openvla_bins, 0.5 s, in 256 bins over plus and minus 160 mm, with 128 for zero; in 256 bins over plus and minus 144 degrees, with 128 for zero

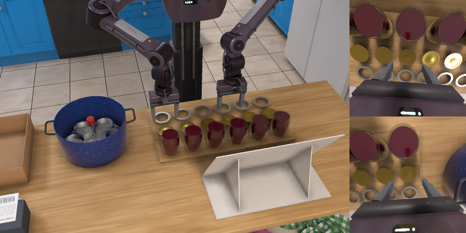R -38 -2 1533, 3 76 65, -98 15 -14, 79. L 227 -46 1571, 3 76 65, -98 16 -14, 79. Base. Camera 1115, -3 -75 -66

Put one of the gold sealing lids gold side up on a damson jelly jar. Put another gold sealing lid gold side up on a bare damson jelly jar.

129 158 154 128 128 128 183 130 158 153 128 128 128 183 128 128 128
